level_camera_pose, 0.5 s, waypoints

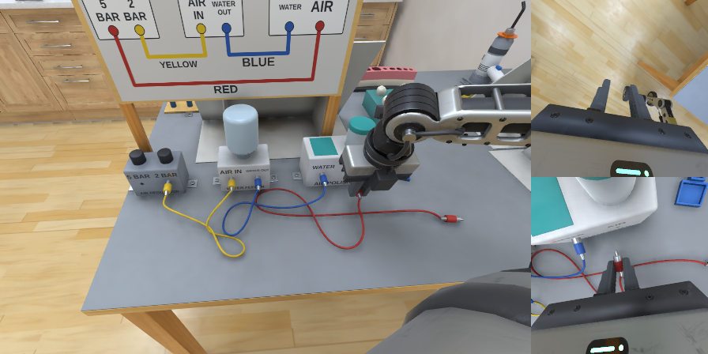R 188 387 339, -1 98 22, 100 0 6, 14. L -533 271 83, -5 99 9, 89 0 46, 33. Base. Head -27 46. Camera 1292, 0 72 69, 100 0 0
R547597335499598522600500506014 L367568271495599509589500546033 B500500500 E500500

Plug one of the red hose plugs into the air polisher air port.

R547598337499598522600500506000
